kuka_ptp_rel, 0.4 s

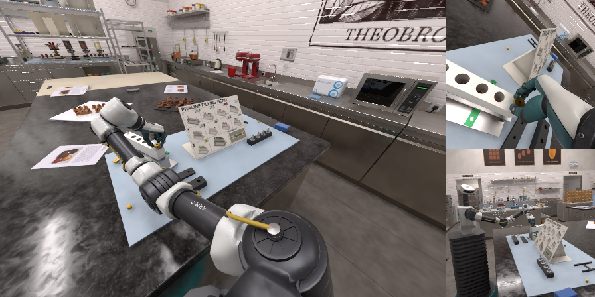R joints 67 7 52 -37 -109 73, 610 -408 169, 2 -1 -100, -6 -100 1, 16, tips 25 33 124, 26 62 127, 7 66 127, -10 43 56, -22 42 51. Torso joints 346. Base. Head -58 34. Camera 64 -81 563, 41 -70 -58, -85 -53 3

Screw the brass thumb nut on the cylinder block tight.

PTP_REL {A1 -8.67, A2 3.95, A3 19.46, A4 14.33, A5 7.14, A6 -30.27}
GRIP(33.7)
SET_thumb({thumb_x -3.9, thumb_y -11.8, thumb_z 1.7})
SET_index({index_x 0.7, index_y 13.8, index_z 0.1})
SET_middle({middle_x 0.2, middle_y 8.2, middle_z 0.0})
SET_ring({ring_x 0.7, ring_y -1.3, ring_z 3.2})
SET_little({little_x 0.1, little_y -0.8, little_z 3.2})
SET_base({forward -0.4, left 0.2, turn_left -0.03})
